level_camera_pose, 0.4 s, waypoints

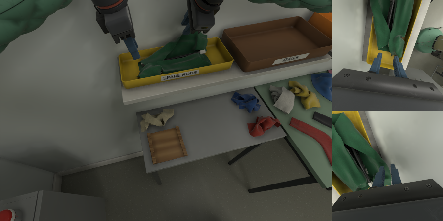R 56 277 477, -25 82 52, -11 -56 82, 18. L -94 275 369, 16 98 11, 24 7 -97, 32. Base. Camera 748, -2 85 52, 100 3 0
R514569369475582552489444582018 L476569342516598511524507403032 B500500500

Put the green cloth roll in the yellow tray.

R517565367474586545488451587021
